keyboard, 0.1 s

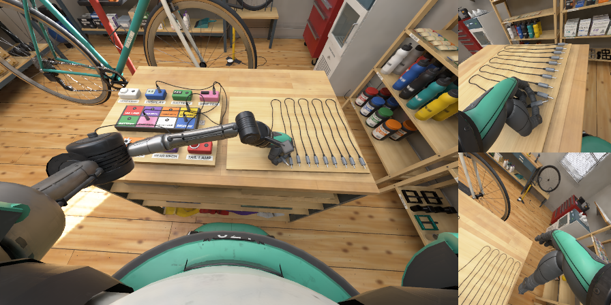R 327 41 436, 0 100 0, 5 0 100, 96, tips 15 -12 123, 21 106 124, 4 106 125, -13 107 122, -28 104 102. L 178 467 247, 24 93 -28, -76 0 -65, 0, tips 19 -35 106, 20 -56 107, 6 -44 64, -10 -41 57, -21 -40 52. Base. Head 3 53. Camera 472, 0 86 51, 100 1 0

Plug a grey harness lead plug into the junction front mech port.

L> a1 r9 x1 thumb 0 2 1 index 0 -2 1 middle 0 -1 -1
